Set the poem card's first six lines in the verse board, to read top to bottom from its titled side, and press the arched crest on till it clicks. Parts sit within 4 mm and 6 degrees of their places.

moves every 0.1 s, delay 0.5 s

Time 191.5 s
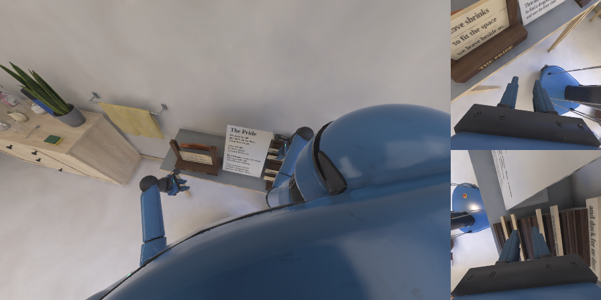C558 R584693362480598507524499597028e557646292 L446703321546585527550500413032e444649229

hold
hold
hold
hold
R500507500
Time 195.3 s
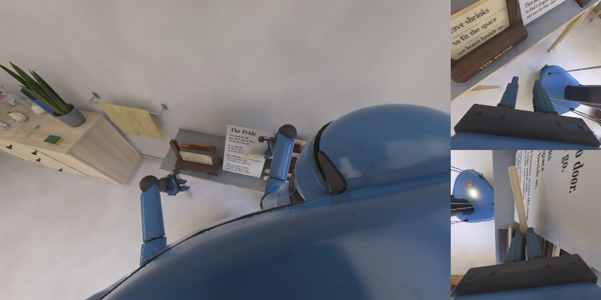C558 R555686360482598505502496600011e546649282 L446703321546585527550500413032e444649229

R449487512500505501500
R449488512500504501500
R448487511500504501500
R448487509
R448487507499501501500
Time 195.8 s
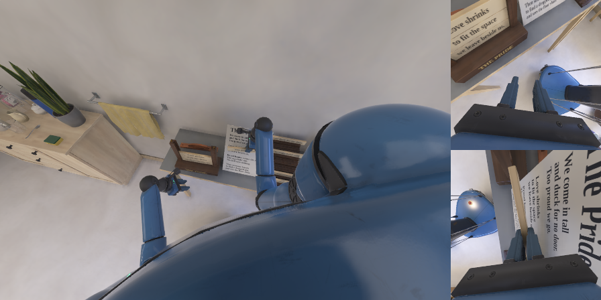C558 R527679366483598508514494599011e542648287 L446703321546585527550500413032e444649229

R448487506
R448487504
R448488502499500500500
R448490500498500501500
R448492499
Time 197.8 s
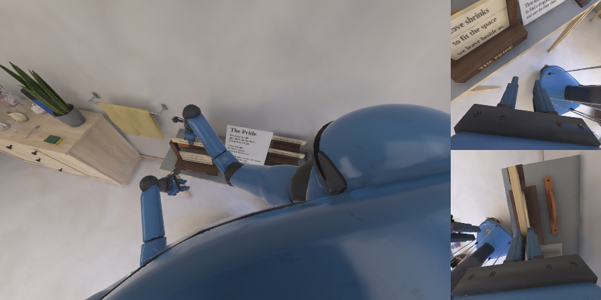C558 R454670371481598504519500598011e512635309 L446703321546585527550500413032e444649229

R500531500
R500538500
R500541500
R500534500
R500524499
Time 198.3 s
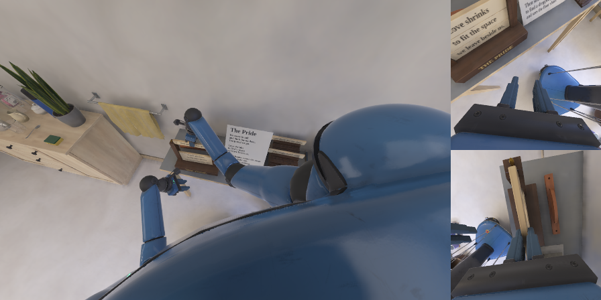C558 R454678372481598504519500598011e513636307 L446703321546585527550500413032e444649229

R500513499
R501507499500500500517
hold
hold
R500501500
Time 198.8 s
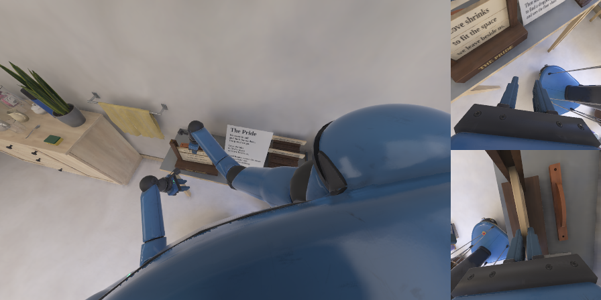C558 R454697372481598504519500598011e514637306 L446703321546585527550500413032e444649229

hold
hold
hold
hold
hold
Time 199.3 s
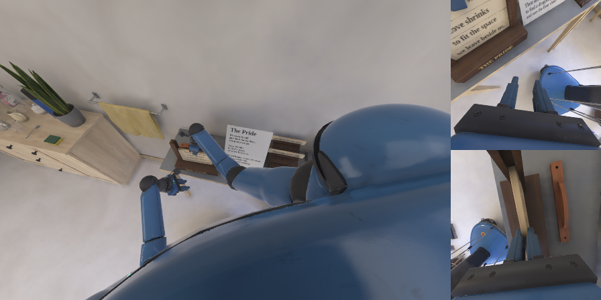C558 R454699372481598504519500598022e514637306 L446703321546585527550500413032e444649229

R500492500
R501485500
R504476501501500500500
R510468502501501500500
R522464506503501500500
R533464509504501500500
R540466511504502500500
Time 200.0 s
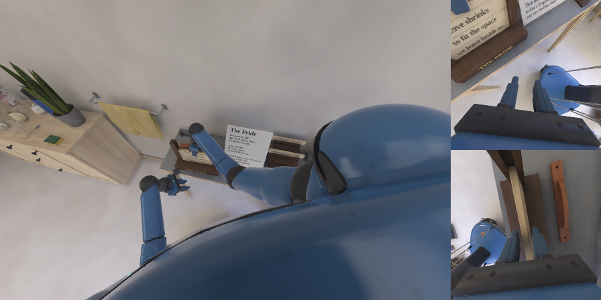C558 R454696372481598504519500598028e514637306 L446703321546585527550500413032e444649229

R542467512505503501500
R544470512505502500500
R545472513505502500500
R545474513505502500500
R546475514505502499500
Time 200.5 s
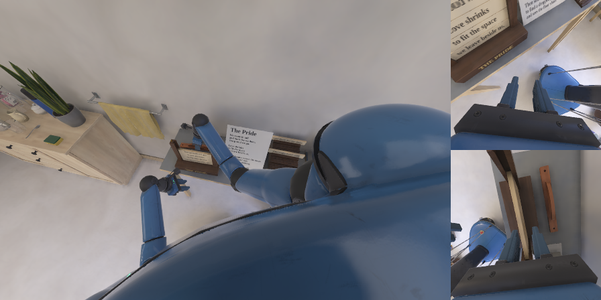C558 R465678375480598509521495598028e521640304 L446703321546585527550500413032e444649229

R548477516504502499500
R549480517504502500500
R549483517504501500500
R550486516504501499500
R551491516504501499500
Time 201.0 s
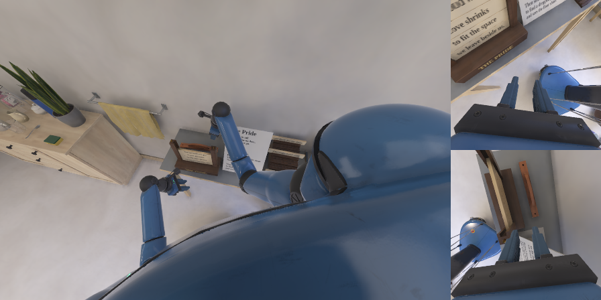C558 R490662381480596520525485596028e529642304 L446703321546585527550500413032e444649229

R551495515
R551499514501500499500
R552504512501500499500
R552509510501500498500
R551512508
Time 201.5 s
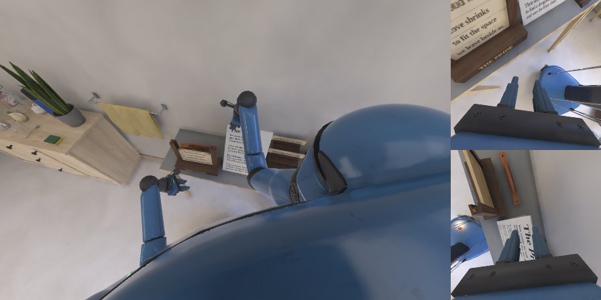C558 R517653390481594528527478594028e538641308 L446703321546585527550500413032e444649229

R550516506
R549520505500500499500
R548523503500499498500
R548524502500499498500
R547525501
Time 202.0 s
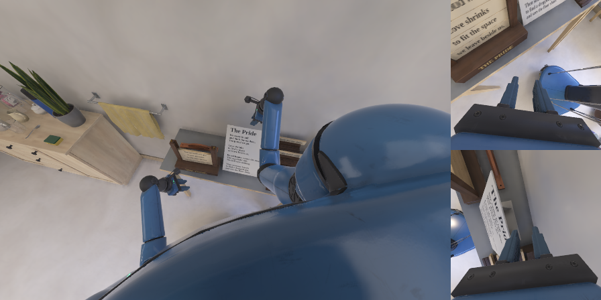C558 R545655397482594530526475593028e549640311 L446703321546585527550500413032e444649229

R546526501499500498500
R546527500
R546527500500499498500
R545526500500499498500
R542524500
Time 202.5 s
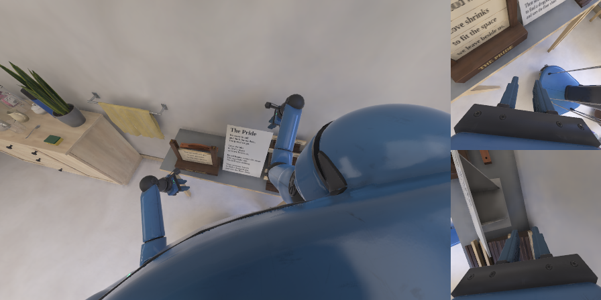C558 R572667399483594529525475594028e558638311 L446703321546585527550500413032e444649229

R533519500499500499500
R523513500
R513507501
R506503500500500499500
R502500500
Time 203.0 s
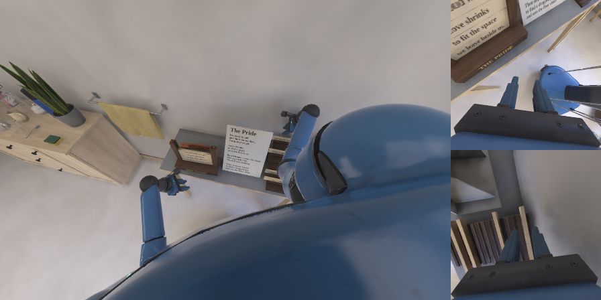C558 R597682399485595528523476594028e569634314 L446703321546585527550500413032e444649229

hold
hold
R500500500
R500501500
R499505500
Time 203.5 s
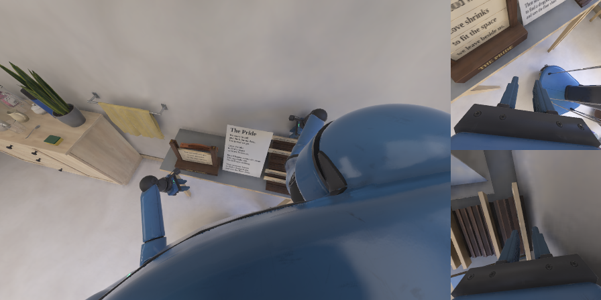C558 R607688399486595527522477595028e572631316 L446703321546585527550500413032e444649229

R499509500
R499517499
R499524500
R500524500
R500520500
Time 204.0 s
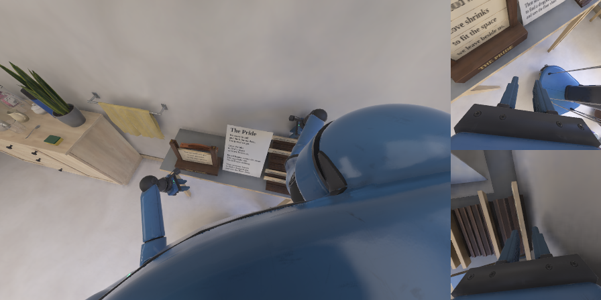C558 R607688399486595527522477595028e572631316 L446703321546585527550500413032e444649229

R500517499
R500514499501500499472
R500509500
R500505500500500500500
R500501500
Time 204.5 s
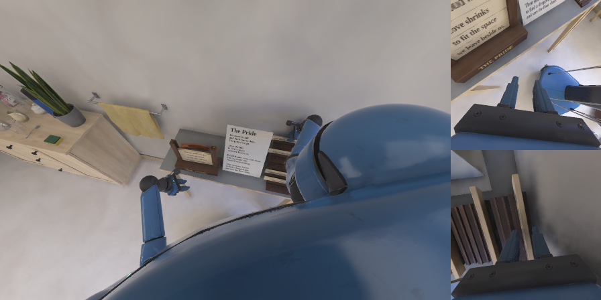C558 R606700399486595527522477595028e573631317 L446703321546585527550500413032e444649229

hold
hold
hold
hold
hold
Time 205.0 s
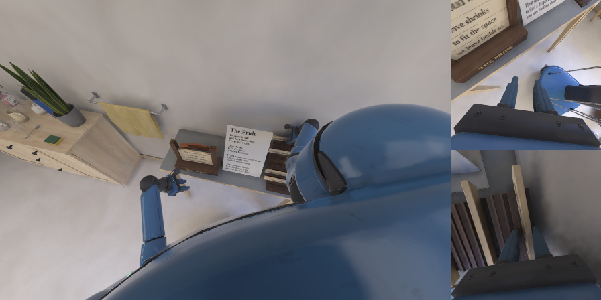C558 R607704399486595527522476595028e573630317 L446703321546585527550500413032e444649229

R500494499
R499486499
R494476500
R487469501
R475466502
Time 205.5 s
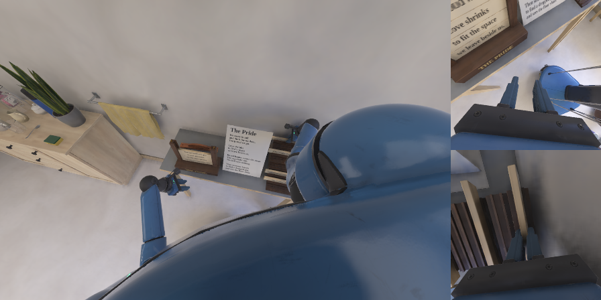C558 R607704399486595527522476595011e573630317 L446703321546585527550500413032e444649229

R463467503500499500500
R457469503
R455471503501499500500
R454473502
R454474502500499500500
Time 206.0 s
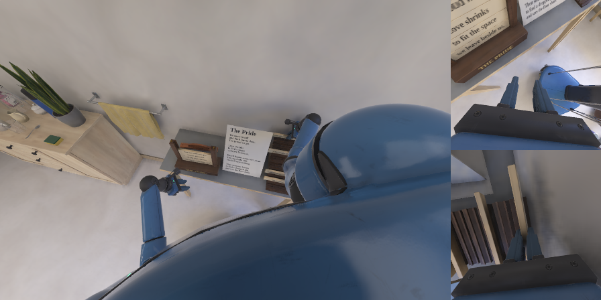C558 R600691399487595527522476594011e568634314 L446703321546585527550500413032e443649229

R453474501
R452475500501499501500
R453476498
R453476497501500500500
R453477496
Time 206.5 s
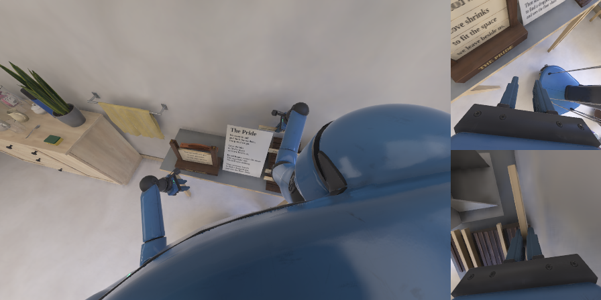C558 R576675401488595528521475595011e558638311 L446703321546585527550500413032e444649229

R452478495
R452480494500501500500
R451482493501501500500
R450485491
R450488490
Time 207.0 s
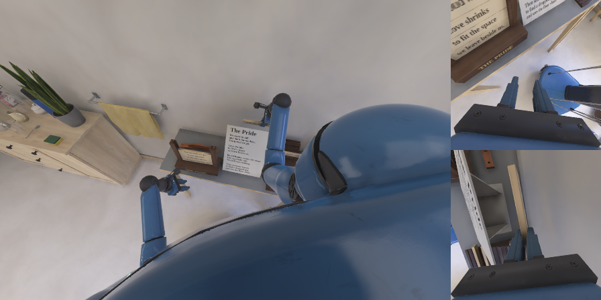C558 R550662400488595530520473594011e548640310 L446703321546585527550500413032e444649229

R450492489499501501500
R449496488498501501500
R449499486497500502500
R449503485497500502500
R450507484496500502500
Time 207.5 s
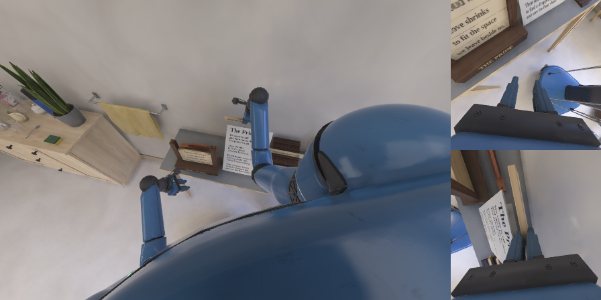C558 R523653395488594531521472594011e538640310 L446703321546585527550500413032e444649229

R451509483495499502500
R451511482494499502500
R452514481493499502500
R453515480493498502500
R453516479493498502500
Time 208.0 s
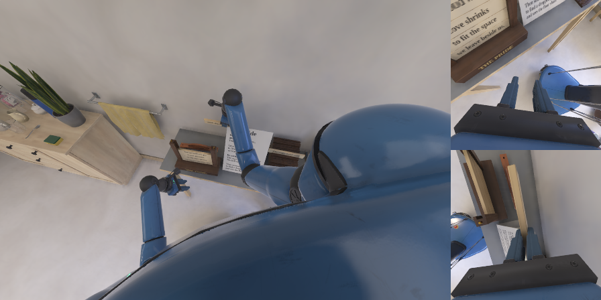C558 R495654388486596526523478595011e527639309 L446703321546585527550500413032e444649229

R455516480492498502500
R460516482492498502500
R471515487495499502500
R483515492497499501500
R493510497
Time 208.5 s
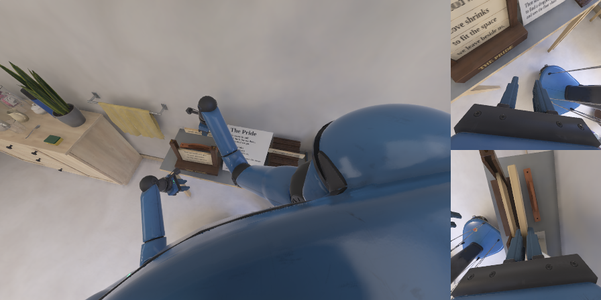C558 R468662377483598513521491597011e517637308 L446703321546585527550500413032e444649229

R499505499
R501502500
hold
hold
hold
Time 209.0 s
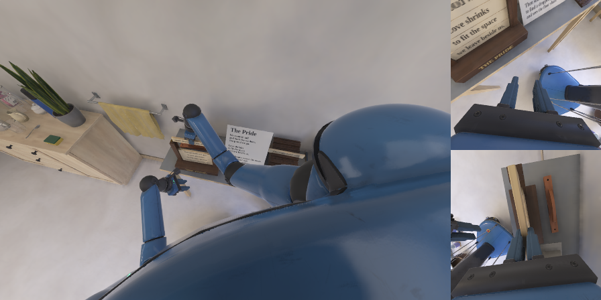C558 R454670371481598503519500598011e512635309 L446703321546585527550500413032e444649229

R500504500
R501508500
R501512500
R500515500
R500524500
R500532500
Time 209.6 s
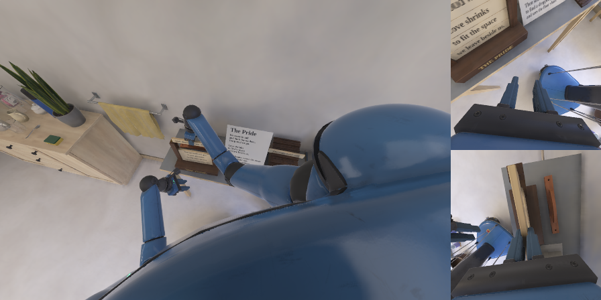C558 R454671372481598504519500598011e512635309 L446703321546585527550500413032e444649229

R500530500
R500523500
R501515500
R501508500500500501517
hold
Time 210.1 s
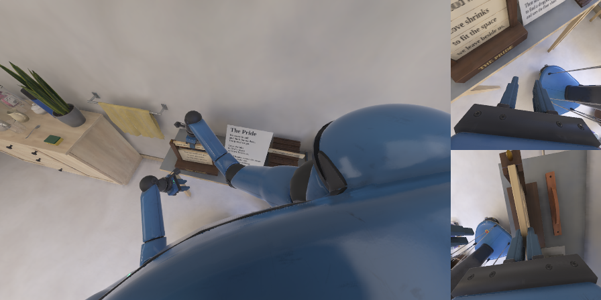C558 R454683372481598503519500598011e514636307 L446703321546585527550500413032e444649229

hold
hold
hold
hold
hold
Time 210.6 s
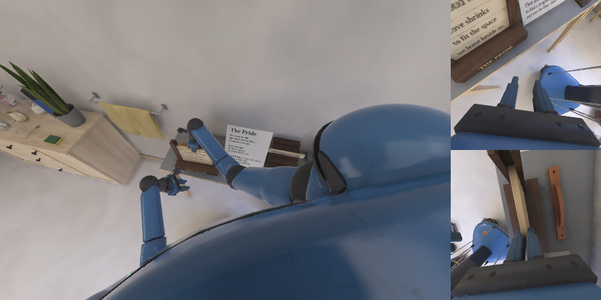C558 R454690372481598503519500598011e514637307 L446703321546585527550500413032e444649230

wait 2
R500493500
R501486499
R506477498
R514471497501500500500
R528470495
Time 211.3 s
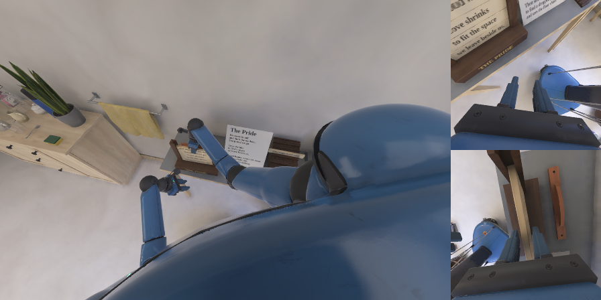C558 R454690372480598503519500598028e514637306 L446703321546585527550500413032e444649229

R541473492501501501500
R548480491501501501500
R551486490501501501500
R553493490
R553499489500501501500
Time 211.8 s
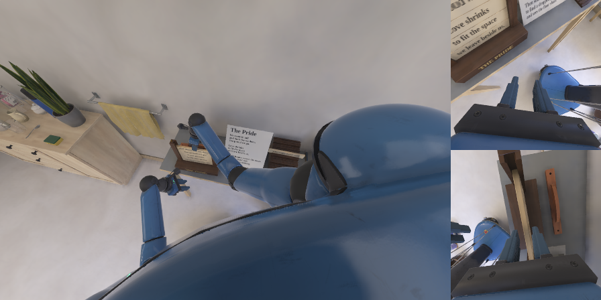C558 R461678370480598505519499598028e518639304 L446703321546585527550500413032e444649229

R552505488
R551510487
R551514487499499500500
R551516486
R550517486499499500500
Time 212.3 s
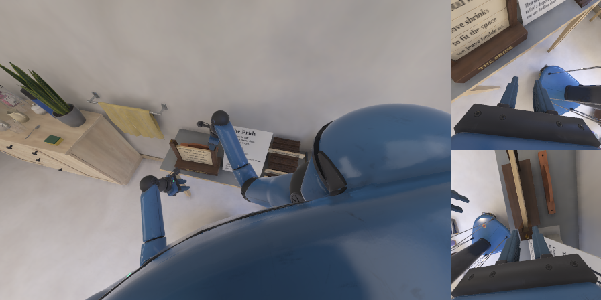C558 R488671365477597507521498598028e532646294 L446703321546585527550500413032e444649229

R549517486498499500500
R549517485498499499500
R550517485498499499500
R550518485498499499500
R549519486
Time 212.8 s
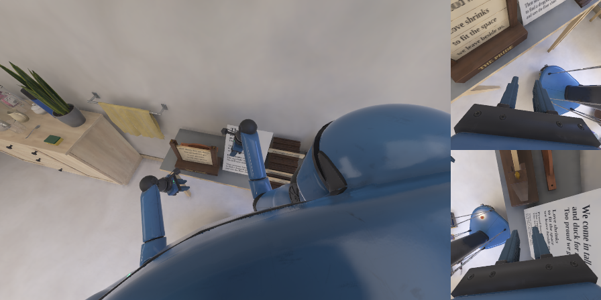C558 R516678357476597506520499598028e541649280 L446703321546585527550500413032e444649229

R549520486499500498500
R549521486
R549522486
R549523487499501498500
R548524487500502498500
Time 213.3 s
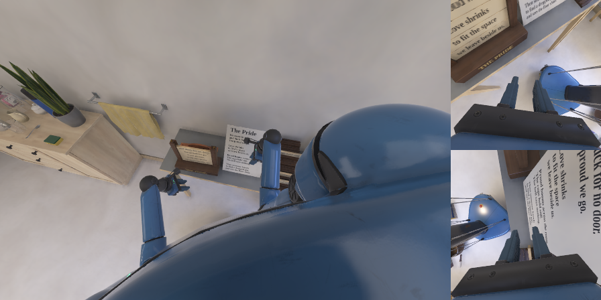C558 R543688349476597503518502598028e543650271 L446703321546585527550500413032e444649229

R547525488501502498500
R546524488501502498500
R543523489501502497500
R534519491
R525514494
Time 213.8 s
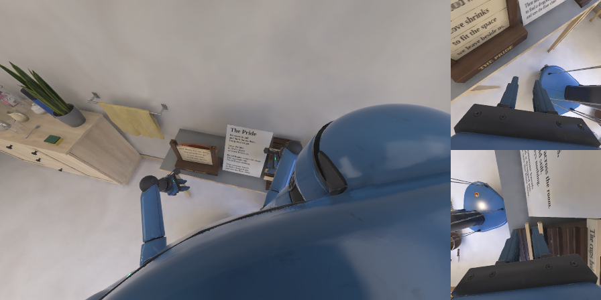C558 R570700342478597502520502598028e544650271 L446703321546585527550500413032e444649229

R515508496500501499500
R507504498
R503501500
hold
hold
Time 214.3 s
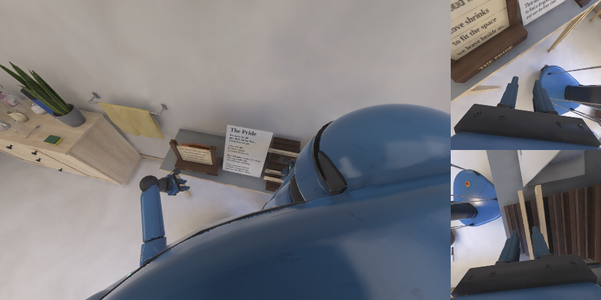C558 R590711336480598504522500598028e548650275 L446703321546585527550500413032e444649229

hold
R500507500
R500515499
R500523499
R500528500501500499500
R500526500
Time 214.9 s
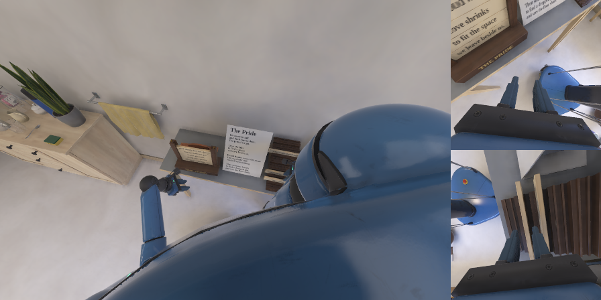C558 R592712336481598504523500597028e548650275 L446703321546585527550500413032e444649229

R500521500500500500472
R500513500
R500507500
hold
hold
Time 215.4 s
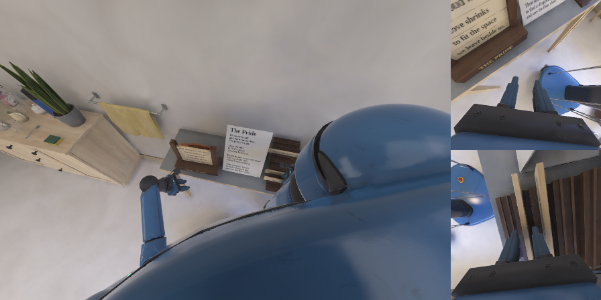C558 R592724336481598505523500597028e549650276 L446703321546585527550500413032e444649229

R500503499
hold
hold
hold
R500496499
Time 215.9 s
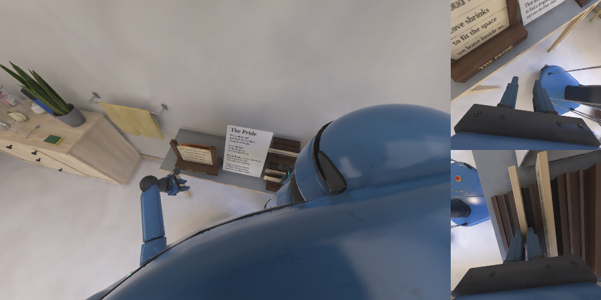C558 R592728336481598505523499597011e550649277 L446703321546585527550500413032e444649230

R498488499
R492477502
R482470503
R468468504
R456471506
R451474507501501501500
R451475508
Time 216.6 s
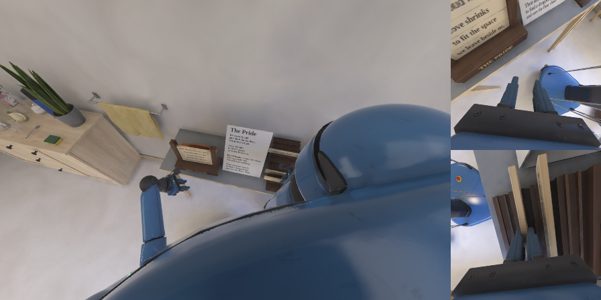C558 R591724336481598505523500597011e548650275 L446703321546585527550500413032e443649229

R451476508
R450477508
R449478508
R449478508501501502500
R449478508
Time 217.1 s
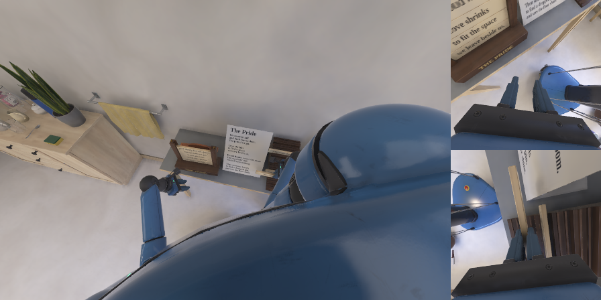C558 R571708339482598505524499597011e541650266 L446703321546585527550500413032e444649229

R449478508
R449478509
R449478509
R449479510
R449479510
